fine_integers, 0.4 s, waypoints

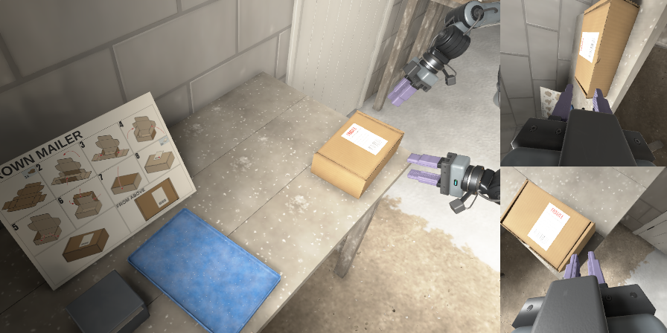R 318 -156 925, 33 41 -85, 72 -69 -6, 19. L 162 63 915, 94 0 -35, -35 0 -94, 40. Base. Camera 83 852 1630, 41 -53 -74, -77 -63 3
31750,-15556,92496,-25771,-10695,-6957,1890,16184,6342,91535,-14666,14641,-10245,4000,0,0,0

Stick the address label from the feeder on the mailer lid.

32041,-16200,92553,-25785,-10697,-6972,3000,16274,6333,91529,-14639,14613,-10258,4000,8,-1,0
